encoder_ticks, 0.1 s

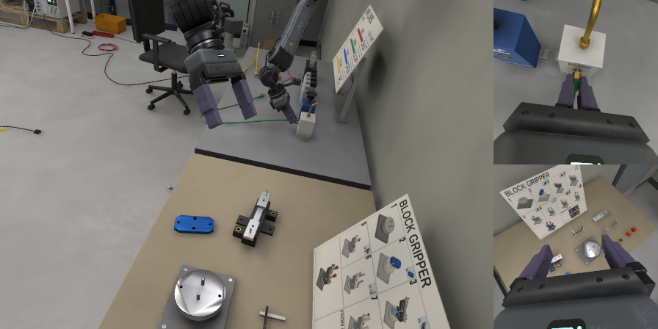R joints 9 113 -39 133 -25 -39 -57, 413 -508 1240, 64 -31 -71, -26 -95 18, 94. L joints 62 23 -138 94 -17 -67 -21, 385 193 880, 60 17 -78, 26 -97 0, 14. Torso joints 667. Base. Camera 625 -1010 1556, -25 75 -62, 90 41 13
2153,3332,1600,3563,1758,1606,1404,94,2748,2315,481,3113,1858,1286,1814,14,667,0,0,2048

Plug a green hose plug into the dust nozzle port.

2152,3328,1607,3561,1752,1605,1406,94,2754,2310,479,3096,1863,1281,1813,0,667,0,0,2048
